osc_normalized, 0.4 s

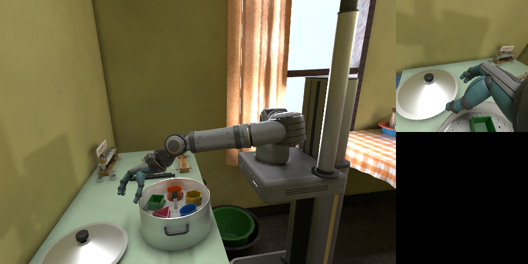R 609 185 133, 41 40 -82, 70 -72 0, 62, tips 13 2 104, 18 76 106, 3 76 105. Base. Camera 468 776 493, -13 -95 -29, -99 14 -4

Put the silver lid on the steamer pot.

[0.469, 0.101, -0.149, 0.161, -0.130, 0.247, -0.55, 0.000, 0.000, 0.000, 0.000, 0.000, 0.000, 0.000, 0.000, 0.000, 0.000, 0.000, 0.000]
